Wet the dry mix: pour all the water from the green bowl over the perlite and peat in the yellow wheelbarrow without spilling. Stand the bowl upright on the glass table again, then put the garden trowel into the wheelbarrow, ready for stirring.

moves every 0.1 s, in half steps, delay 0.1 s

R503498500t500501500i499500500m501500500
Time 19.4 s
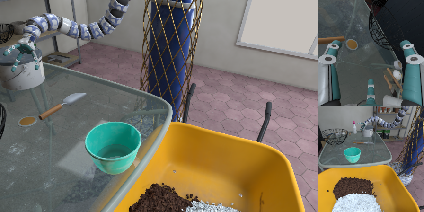C535 R331628512498550413403477489142t500418647i571541647m429541647e376616618

R510502497499502502500t500512500i490494500m510494500
R519504492495504506500
R533506483490508513500t500511500i491495500m509495500
R547510475487512520500t500507499i491495499m509495499
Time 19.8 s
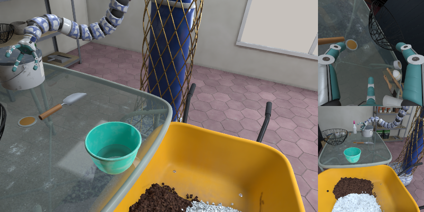C535 R332629511496549413404475490126t500429647i562535647m438535647e377617618

R561512466482516527500t500506500i491495500m509495500
R576514457479520531500t500505500i491495500m509495500
R589522452475522536500t500506500i490494500m510494500
R596522447473522539500t500507500i490494500m510494500
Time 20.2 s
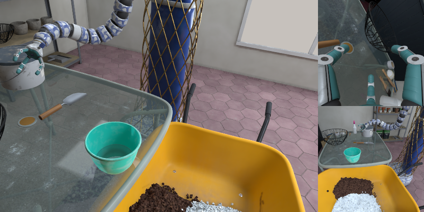C535 R340631506483540410407462501107t500436647i552530647m448530647e390624618

R609522442474522541500t500508500i490494500m510494500
R618516437477520543500t500508500i491495500m509495500
R632512432484516541500t500508500i496498500m504498500
R639504430491512538500t500508500i496498500m504498500
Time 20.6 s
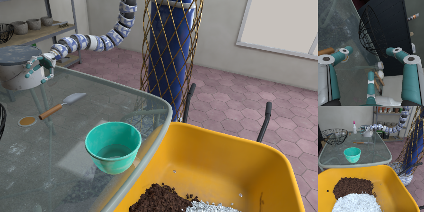C535 R356634496466523409418445517083t500446647i541524647m459524647e411634616

R644498429504504531500t500508500
R643490431516498525500t500501499i495497499m505497499
R642482432528490516500t500508499i485491497m515491497
R639474433537484511500t500504499i495497499m505497499
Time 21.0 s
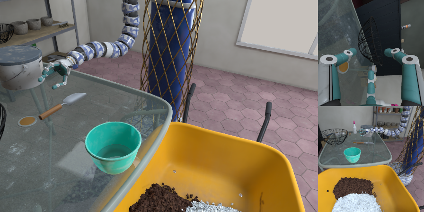C535 R377634485460519410429431517073t500452646i537521646m463521646e437639604

R637470436544482506500t500512499i490494498m510494498e573442415
R636468437548480504500t500500501i508505501m492505501e559436409
R636466437548480504500t500498501e548432404
R637466436549480502500e543428394
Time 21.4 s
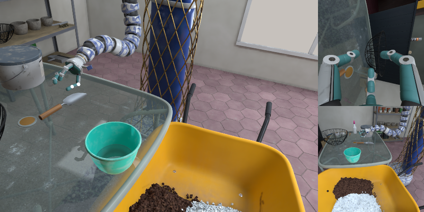C535 R399630474467537413432427494059t500460646i531518645m469518646e451631591

R638464434550480503500i504502501m496502501
R638466437550480503500
R636464437549480502500
R633464438547480501500
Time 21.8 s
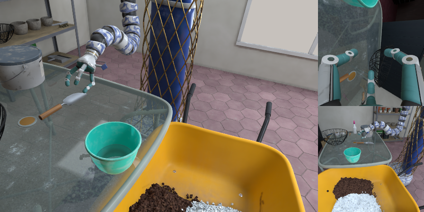C535 R420626464475559423435431468071t500457647i538522647m462522647e458620574

R629464440547480501500
R625468442546480502500
R620468445543482503500
R614468446542482501500
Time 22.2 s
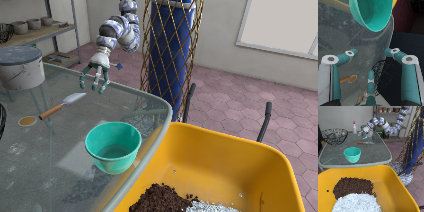C535 R438623456481574435439440448071t500456647i538522647m462522647e464606555

R612474449540484500500
R607472448537484501500
R602474452536486502500
R598474454534486501500
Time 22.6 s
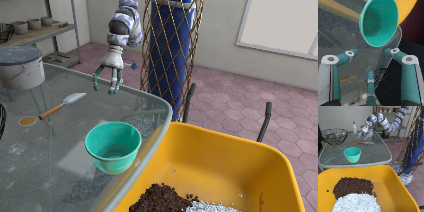C535 R457619446486587453446454430071t500456647i538522647m462522647e472592538

R594476456534486501500
R589478459532486501500
R582478462527486501500
R569480469523488500500
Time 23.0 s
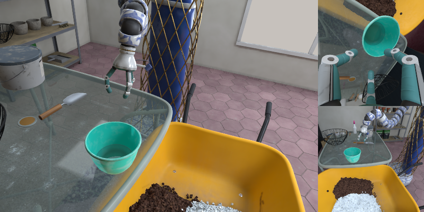C535 R472616439488594469452467419071t500456647i538522647m462522647e478576523

R553486477518492499500
hold
R516494495506498499500
hold
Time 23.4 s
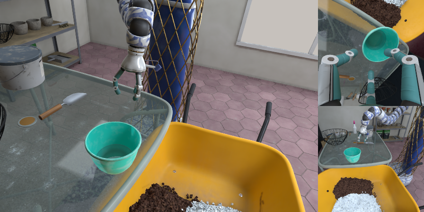C535 R479614436489597478455475414071t500456647i538522647m462522647e481564514

hold
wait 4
R502498504
hold
hold
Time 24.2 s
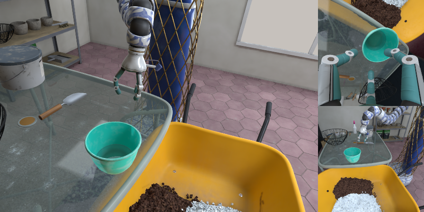C535 R480613436489597478455476414071t500456647i538522647m462522647e481563514

hold
hold
R502502501
R502514501e500518500
R502532501e500536500
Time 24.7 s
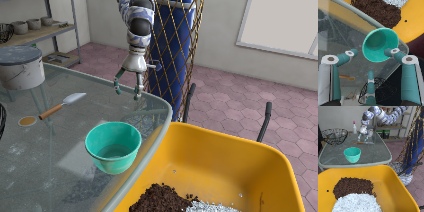C535 R480614436489597478456476414071t500456647i538522647m462522647e481563514

R500550503e503550500
R500564503e499562502
R500564503e499562502
R500564503e498562499
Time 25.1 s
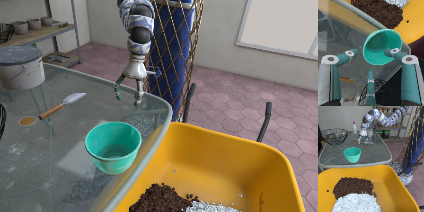C535 R480622436489597479456476414071t500456647i538522647m462522647e481570514

R500558503e497556500
R502556501e498558499
R500558500e498560499
R502554501e498556499
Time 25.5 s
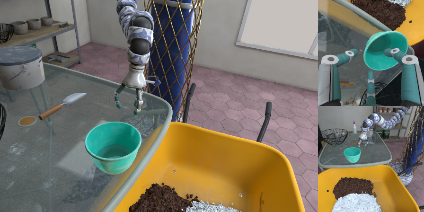C535 R480631436489597479455476414071t500456647i538522647m462522647e481579514

R502552501e500556497
R500542503e500550497
R500528503
hold
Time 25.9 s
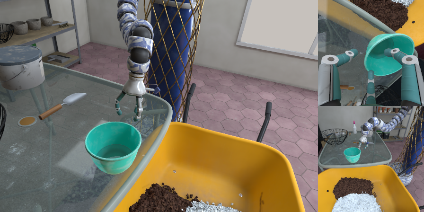C535 R480640436489597479456476414071t500456647i538522647m462522647e481588514

hold
R502502501
hold
hold
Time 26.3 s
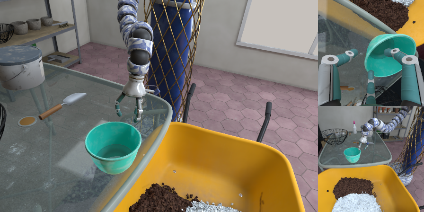C535 R480641436489597478456476414071t500456647i538522647m462522647e481590514

hold
R496504495t500503500i498499500m502499500
R491512488t500505500i495497500m505497500
R487528480t500505500
R485544476503500500500t500505500i495497500m505497500
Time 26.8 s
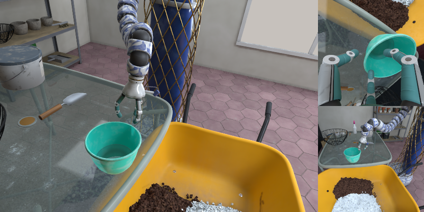C535 R480641435489597478456476414067t500459647i536521647m464521647e480590513

R487562478504500498500t500504499i496497499m505497499
R489576482505500496500t500509498i489494497m511494497
R492584487505500496500t500501500i499500500m501500500
R493582492505500496500
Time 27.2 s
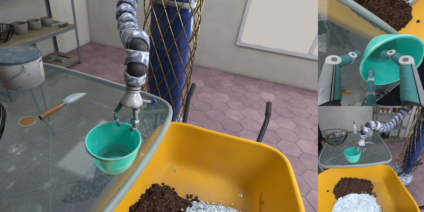C535 R477652431490598481455478413048t500467646i528516645m473516645e477590510

R496574495
R497564500
R500552503
R502540504m499500500
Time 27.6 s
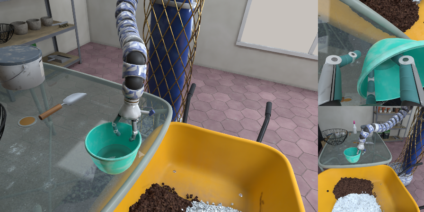C535 R477663430491598483455481413055t500464647i531518647m469518647e474592507

R504526505
hold
hold
hold
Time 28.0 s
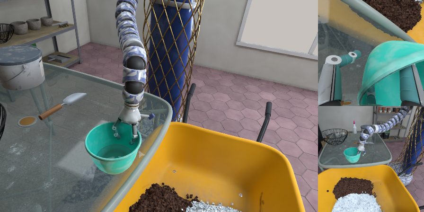C535 R477668430491598483455481413056t500464647i531518647m469518647e474594508

hold
Rt500508503i499499500m502499500
Rt500513500
Rt500521493
Rt500524489i499499500
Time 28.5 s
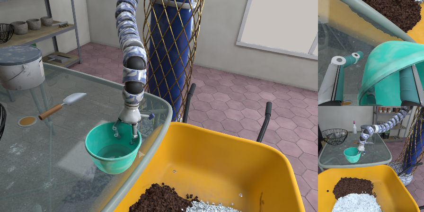C535 R477668430491598483455481413048t500473648i530518647m470517647e474594508

Rt500523488
Rt500517491
Rt500516490
Rt500516489
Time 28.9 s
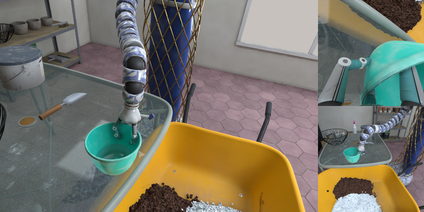C535 R477668430491598483455481413033t500495637i529518647m471517647e474594508

Rt500515489i501497500
Rt500515489i501496500m499497500
Ri502494500m498495500
Ri502492500m498493500
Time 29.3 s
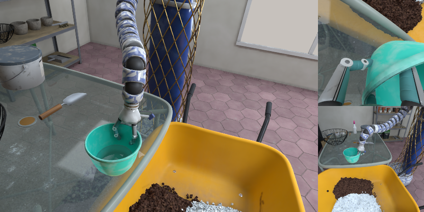C535 R477668430491598484455482413031t500498637i529519647m471519647e473594507

Ri502491499m497491499
hold
hold
hold
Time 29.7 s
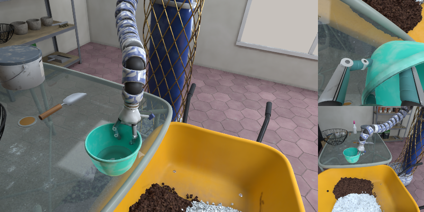C535 R477668430492598484455482413031t500498637i529517647m471518646e473593507

hold
R500494500
hold
hold
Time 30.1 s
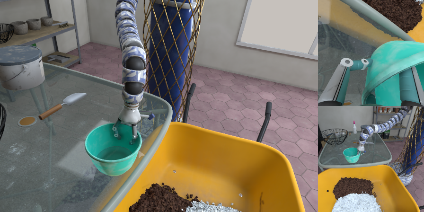C535 R477668430492598484455482413031t500498637i529517647m471518646e473593507

R502484501
R500472503
R502454501
R503440502
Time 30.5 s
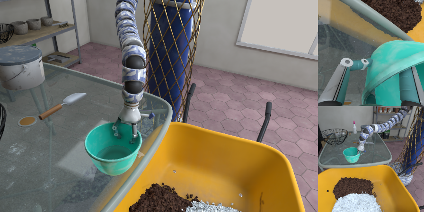C535 R477666430492598484455482413031t500498637i529517646m471518646e473593507

R517424508498500499500
R536416512500502497500
R568422516502504494500
R595438524505506494500i501500500m500499500
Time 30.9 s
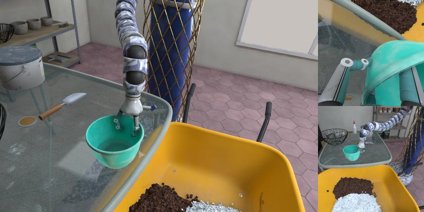C535 R480655431493599485454483413031t500498637i529517646m471518646e474589507

R617458531507506490500
R629466532507508490500m499498501
R632470535508508489500i502496501m498495501
R633468533507508488500i503493501m497493501
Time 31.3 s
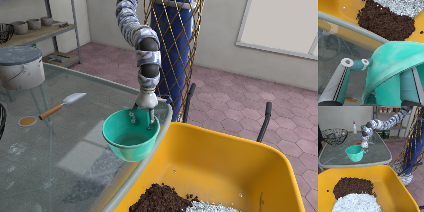C535 R498649436498600490450491414031t500499637i529520646m471519647e481582507

R632470535507508488500i503491501m497490500
R629474538507508488500
R630472541507508488500
R631468542507508488500
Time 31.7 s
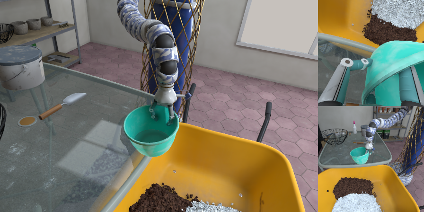C535 R518646441505600496446499416031t500498638i530518648m470517648e490575506

R629470545507508488500
R628472550507508488500
R626472553507508488500
R624472554507508488500
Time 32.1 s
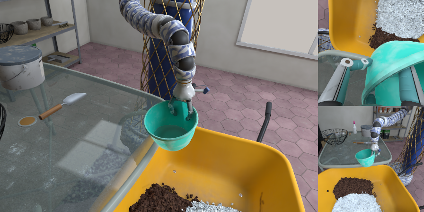C535 R539642448513599501443508418031t500498638i530518648m471517648e499568506

R623470556507508488500
R622470558505508486500
R622470560505508486500
R621472562505508486500
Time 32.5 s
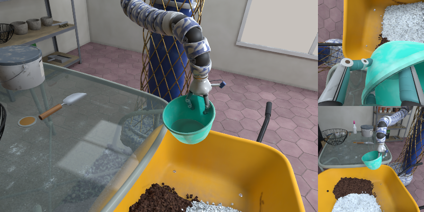C535 R559638456520598505440517422031t500498638i530518648m471517648e508564508

R620472564505508486500
R619474565504508488500i500499498m500500499
R611474562504506488500i501499498m500500498
R602476558504506491500i502499498m499500498
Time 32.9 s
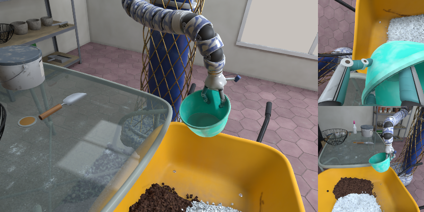C535 R578635466528596508438525425031t500498637i529519647m471518647e516563512

R587478551504506491500i503495498m498497498
R573480543503506492500i505492498m497494498
R556486535i505490499m495491499
R541488526500502497500
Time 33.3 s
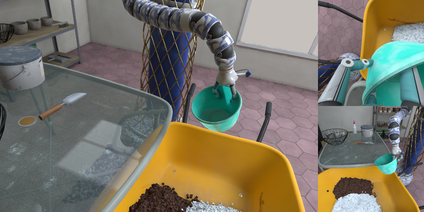C535 R592632473534594511438531428029t500500636i528519645m472519645e523562515

R525490517498502499500
hold
R505492504496500502500
R500494503e506508502
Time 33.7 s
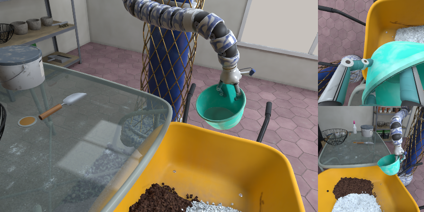C535 R596632476535593511437533429029t500499637i528518645m472518645e526561516

Re506508502
hold
hold
hold
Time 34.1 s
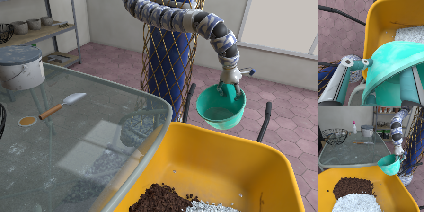C535 R596632476535593511438532429029t500499637i528518645m472518645e526562517

R499498502
R499504502495500504500e500506500
R499514502e503518500
R499524502e500530500
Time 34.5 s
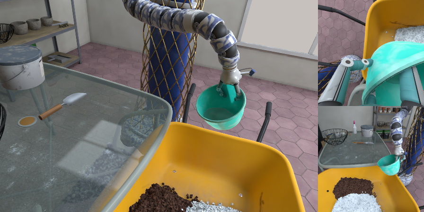C535 R596632476535593511438532429029t500499637i528518645m472518645e526563517

R499534502e504540498
R499544502e501546498
R499554502e501554498
R500564503e501562498
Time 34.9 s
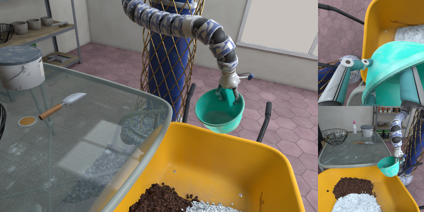C535 R596639475535593510437531428029t500499637i528518645m472518645e526569517

R500568503e501568498
R500566503e501566498
R499564502e501564498
R500558500e501562498
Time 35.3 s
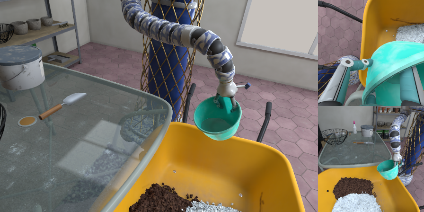C535 R596650476535593510437531428029t500499637i528518645m472518645e526579517

R500560500e501562498
R499558502e501562498
R499560502e501562498
R499558502e501562498
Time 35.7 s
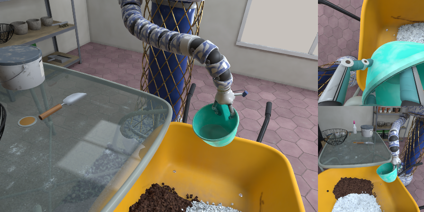C535 R596660476535593510437531428029t500499637i528518645m472518645e526589517

R499558502e501562498
R500558503e501562498
R500560503e501562498
R499556502e501562498
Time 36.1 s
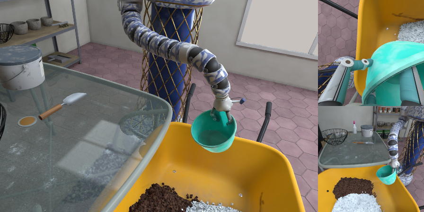C535 R596670476535593510437531428029t500499637i528518645m472518645e526599517

R499556502e501562498
R500556500e501562498
R500558500e501560498
R500560500e501562498
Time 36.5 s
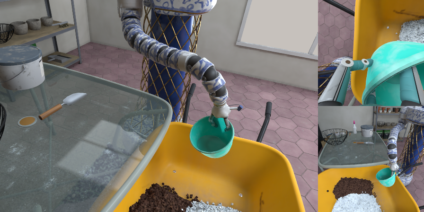C535 R596680476535593510437531428029t500499637i528518645m472518645e526609517

R500558503e501562498
R500558503e501562498
R500558503e501562498
R499558502e501562498
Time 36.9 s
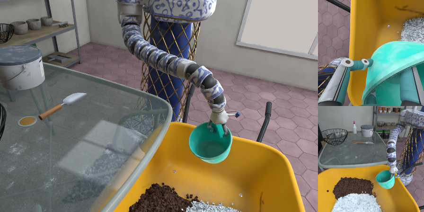C535 R596690476535593510437531428029t500499637i528518645m472518645e526619517

R500558500e501562498
R500558500e501562498
R500558500e501562498
R499558502e501562498
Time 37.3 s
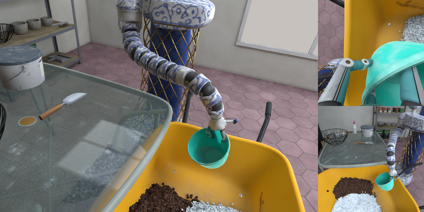C535 R596699476535593510437531428029t500499637i528518645m472518645e526629517

R499556502e501562498
R499550502e501558498
R500544500e501552498
R500534500e504544498
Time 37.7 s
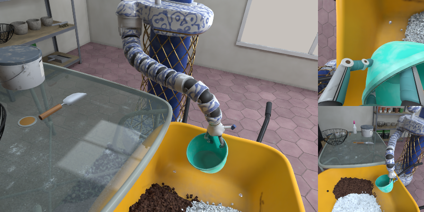C535 R596710476535593510437531428029t500499637i528518645m472518645e526639517

R500524500
R499512502
hold
hold
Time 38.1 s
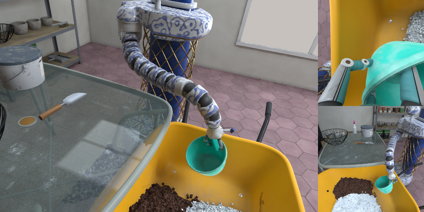C535 R596714475535593510437531428029t500499637i528518645m472518645e526645517

hold
hold
R500492497498502499500
R502488491500504493500
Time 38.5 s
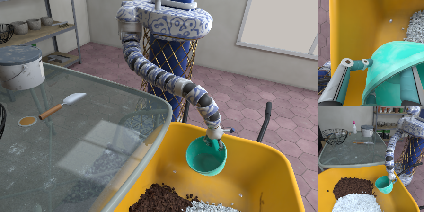C535 R596714476535593510437531428029t500499637i528518645m472518645e526645517

R501482483504508488500
R498478476505510484500
R499470469507514478500
R496464462508516473500
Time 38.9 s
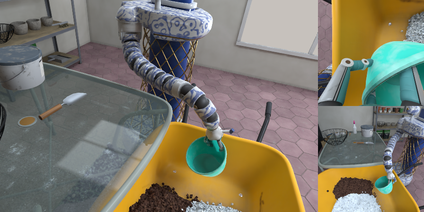C535 R596712473542590512437538432029t500499637i528518645m472518645e524646515

R491460456509518469500
R488458453509518469500
R487460455507516470500
R486462456507516475500
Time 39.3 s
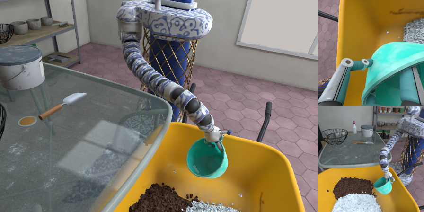C535 R596708467556582512438551440029t500499637i528519645m472518645e516648511

R488466463503514480500
R491470468501512486500
R493476472498510489500
R494480475499510492500i503497502m502498502
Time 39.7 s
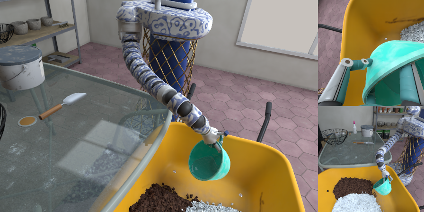C535 R594703461567574511441561447030t500498637i528518645m470518645e509650508

R494482478499508492500i504492502m505497502
R495480481500508493500i504489502
R495480481499508492500i504489502m503492502
R494478478499510492500m498491501
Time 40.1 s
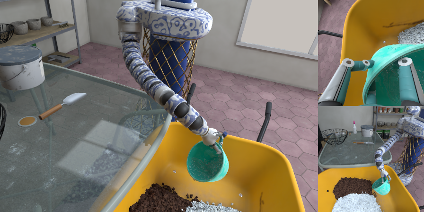C535 R594700456571570507442565450029t500502635i527522648m475519647e507650507

R493482477499510492500i505490499m494491500
R494482478499510492500
R496480479499508492500i508492498m492498498
R494480478499508492500i510493498m491497498
